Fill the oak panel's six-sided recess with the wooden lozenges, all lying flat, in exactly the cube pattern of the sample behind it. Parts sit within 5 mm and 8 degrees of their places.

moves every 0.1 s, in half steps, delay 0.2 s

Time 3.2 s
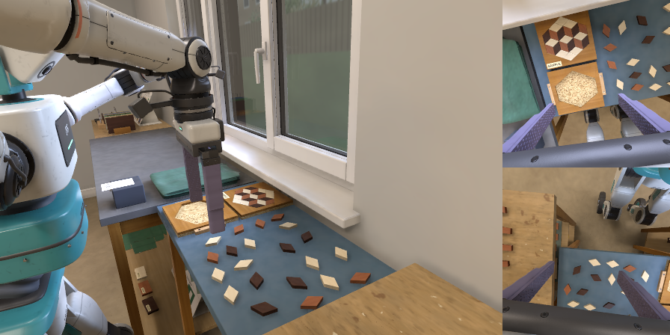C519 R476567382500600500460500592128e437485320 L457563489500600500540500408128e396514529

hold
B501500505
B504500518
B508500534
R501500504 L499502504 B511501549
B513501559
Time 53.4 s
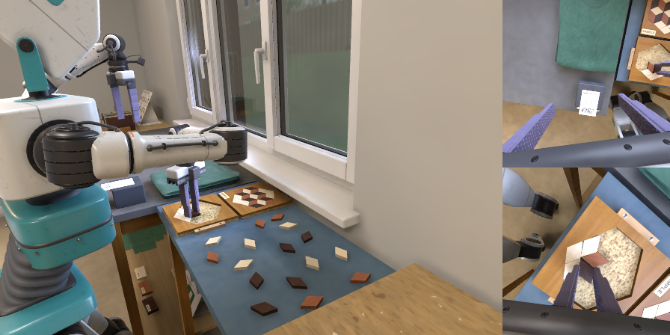C519 R443621491500600500554500584029e484547429 L382550550500600500570500428128e314514541

hold
hold
R502482497500504500500
R506466490500510500500
R522472471500522500500
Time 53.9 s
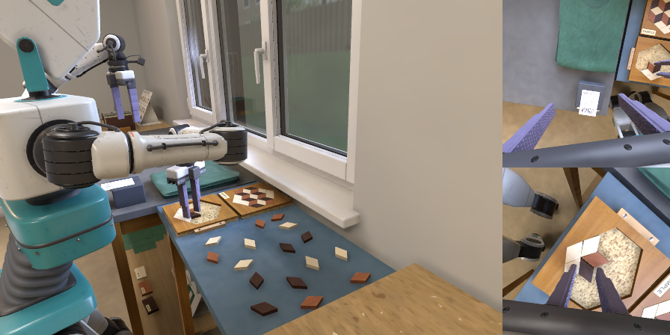C519 R443621491500600500554500584040e484547429 L382550550500600500570500428128e314514541

R538484450500530500500
R554492432500534500500
R563498421500536500500
R566502416499536502500
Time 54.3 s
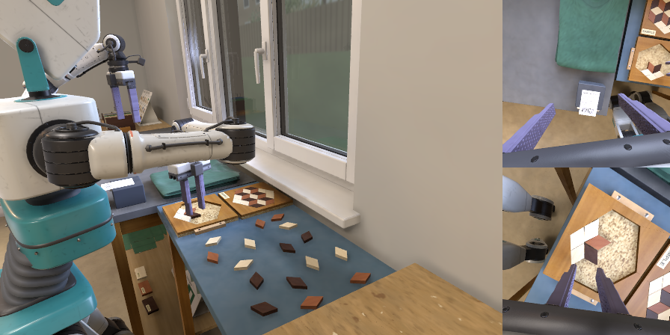C519 R449616483500600500569500573040e489544422 L382550550500600500570500428128e314514541

R566502416497534501500
R566500416498534499500
R567500414498536499500
R567500414497536501500
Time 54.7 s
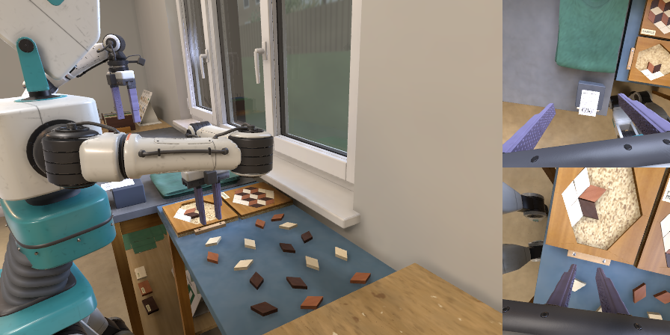C519 R464616464500600501586500551040e497544400 L382550550500600500570500428128e314514541

R566500416499534502500e497488395
R566500416500534500500e489488397
R567500414498534499500e482488400
R567502414497536501500
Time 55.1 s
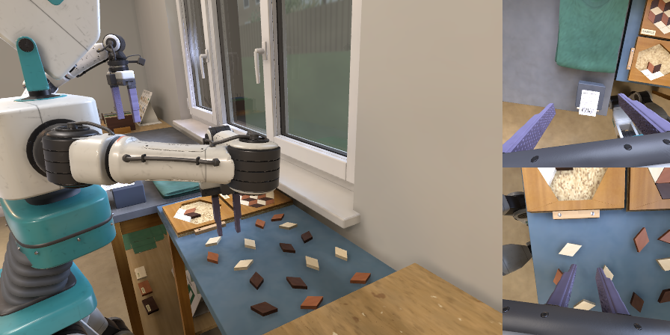C519 R479615446500600501597500526040e499543375 L382550550500600500570500428128e314513541

R566500416498536499500
R566500416498534499500
R566500416498534499500
R569500415498536499500
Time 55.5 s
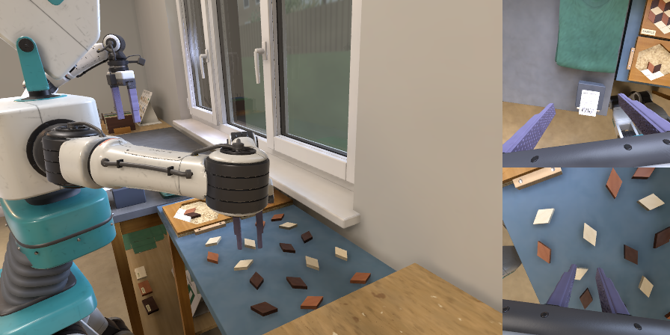C519 R494616427500600501600500499040e493540354 L382550550500600500570500428128e314514541

R566500416500534500500
R566504416500534500500
R566506416498536499500
R563512421498536499500
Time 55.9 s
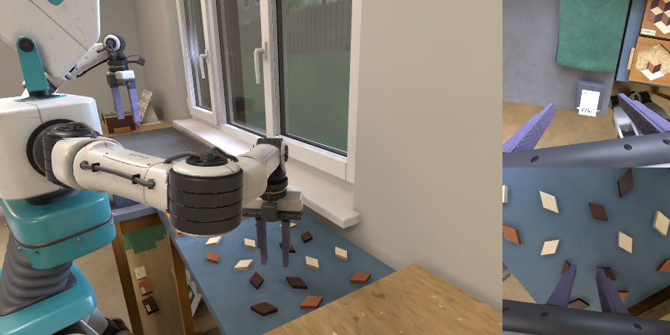C519 R509616408500600501596501472040e485539338 L382550550500600500570500428128e314514541

R556518429498534499500
R543518446498526499500
R528514466500518500500
R513508482500510500500
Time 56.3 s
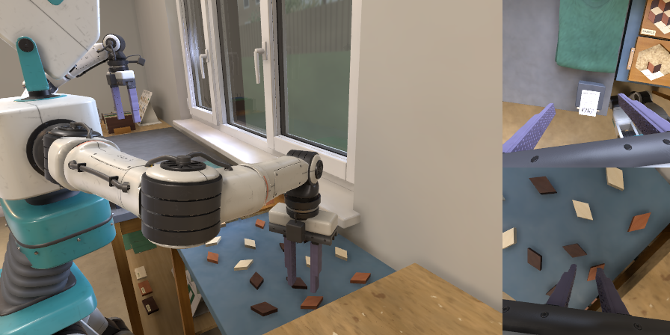C519 R522619391500600500585500448040e479537331 L382550550500600500570500428128e314514541

R503502495499504497500
hold
hold
R500512500
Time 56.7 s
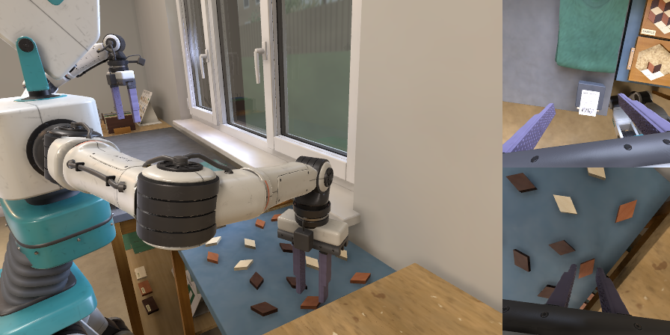C519 R524620388500600500582500442040e478537330 L382550550500600500570500428128e314514541

R500522500
R500522500
R500514500
R500508500
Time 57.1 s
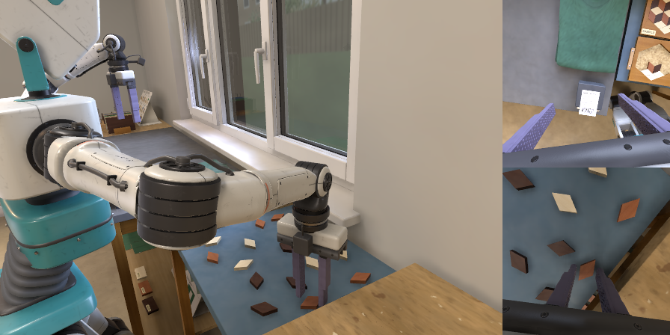C519 R524623388500600500582500442040e479537331 L382550550500600500570500428128e314513541

hold
R500500500
R500498500500500500460
hold
R500500500
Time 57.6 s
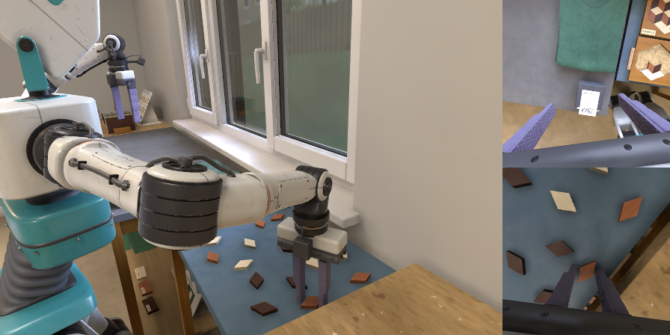C519 R524625388500600500582500442040e479538331 L382550550500600500570500428128e314513541

hold
hold
hold
hold
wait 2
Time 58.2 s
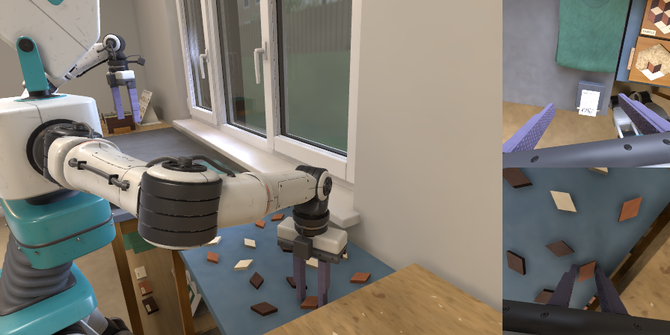C519 R524625388500600500582500442028e479538331 L382550550500600500570500428128e314513541

hold
R498482503
R492464509500496500500
R479458527500492500500
R463464545499490502500
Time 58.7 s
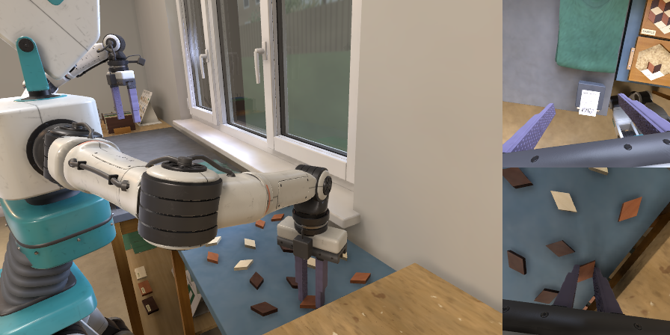C519 R524623388500600500582500442028e479537331 L382550550500600500570500428128e314513541

R451478564499488502500
R442492575499488502500
R437500579502488501500
R436502580502488501500e533504542
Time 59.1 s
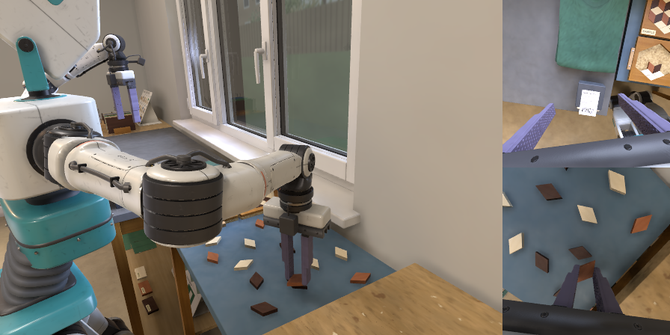C519 R517616398500600500586499449028e480537333 L382550550500600500570500428128e314513541

R436500580500488500500e536502548
R437500579500488500500
R437500579501488503500
R437500579501488503500
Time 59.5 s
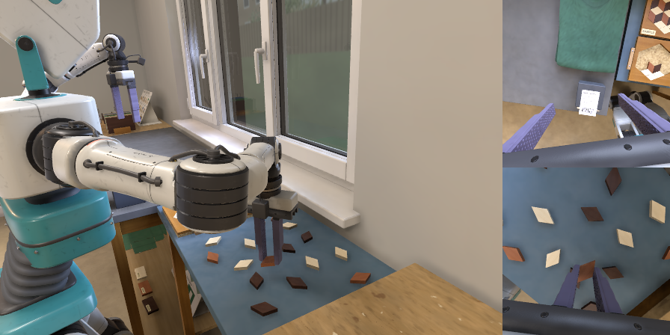C519 R503616415501600500590499457028e487539342 L382550550500600500570500428128e314513541

R437500579502488501500
R437500579502486501500e527504585
R437500579500486500500
R437500579500488500500
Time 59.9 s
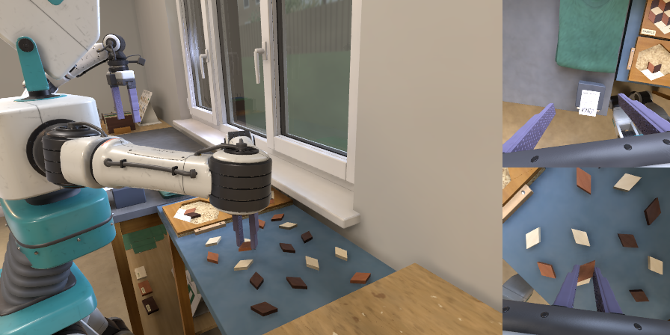C519 R489616433500600500594500465028e495541358 L382550550500600500570500428128e314513541

R437500579502488501500
R437500579502488501500
R436500580502488501500
R436500580502488501500
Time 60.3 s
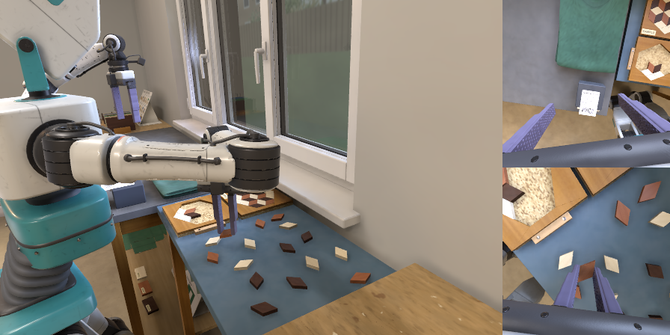C519 R475616450500600499597500475028e499543380 L382550550500600500570500428128e314514541

R437500579503488499500
R438500577501488498500e477496594
R444504571500488500500
R451506564502488501500
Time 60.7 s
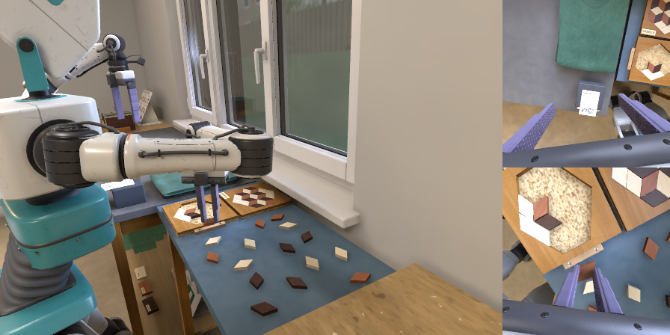C519 R460616468500600500599500484028e497545403 L382550550500600500570500428128e314514541

R462508547502490501500
R474506531502492501500
R487506518
R495504509503498499500
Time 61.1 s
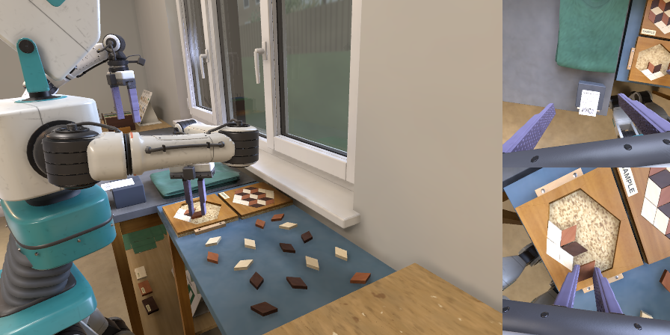C519 R449617482500600499600500493028e490545419 L382550550500600500570500428128e314514541

R498502503
hold
hold
R500508500
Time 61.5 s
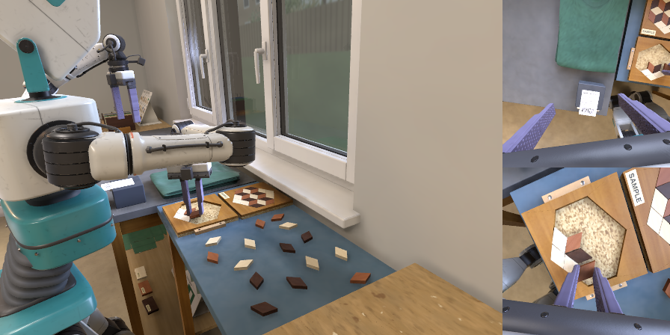C519 R447618485500600500600500495028e489546422 L382550550500600500570500428128e314514541

R500516500
R500514500
R499510502
R494506501
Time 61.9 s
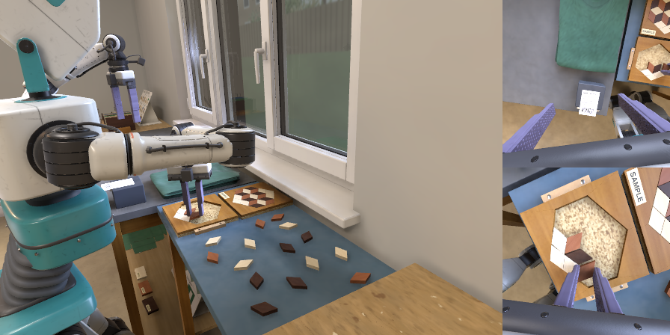C519 R447619485500600500600500495028e489547422 L382550550500600500570500428128e314514541

R488502500
R493502500
R500504500500500500512
hold
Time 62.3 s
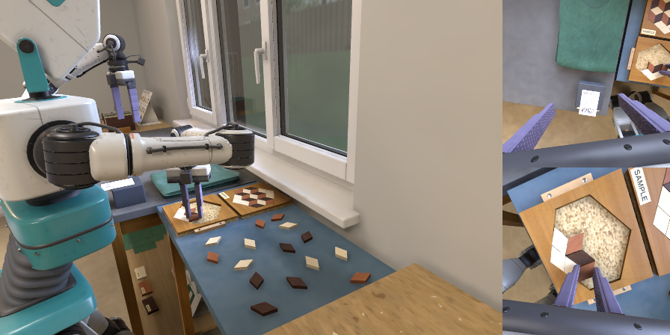C519 R446621485500600500600500495028e488548422 L382550550500600500570500428128e314514541

hold
hold
hold
hold
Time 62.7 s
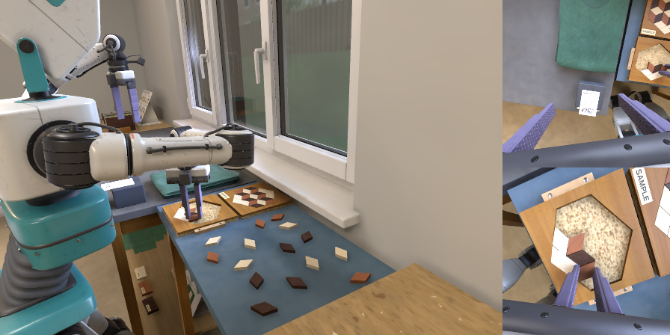C519 R446622485500600501600500495031e488548422 L382550550500600500570500428128e314514541

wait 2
R502482497
R507466488500504500500
R521470470500508500500
R533484450497510501500
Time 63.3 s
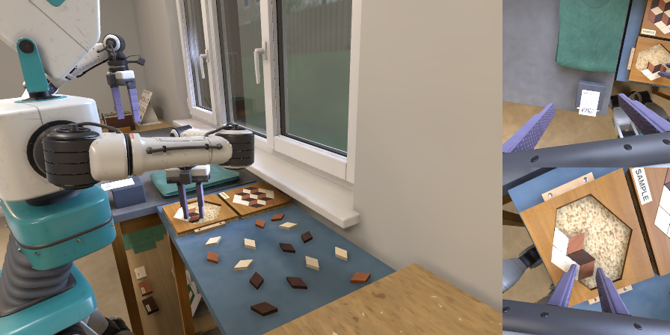C519 R446620484500600500600500495040e489547422 L382550550500600500570500428128e314514541

R545494431497512501500
R552498419500514500500
R554500413500514500500
R555500412500512500500
